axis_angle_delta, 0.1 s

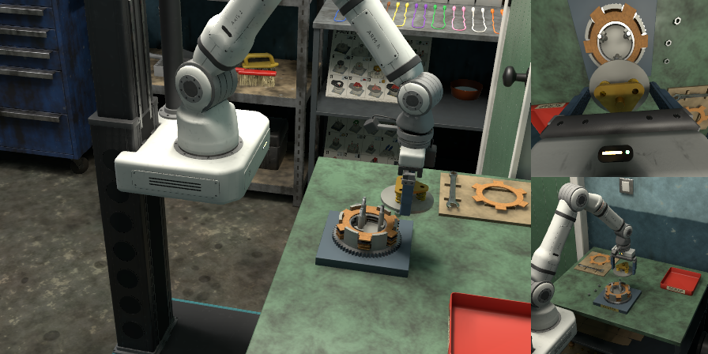R 540 -162 139, -1 0 -100, -1 100 0, 107. Base. Camera 555 -1464 890, -20 85 -49, 97 24 1

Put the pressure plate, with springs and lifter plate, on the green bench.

position: 4.5 0.1 0.0; rotation: -0.02 -0.99 0.14 0.3; gripper: 9.7
base: 0.0 0.0 0.0
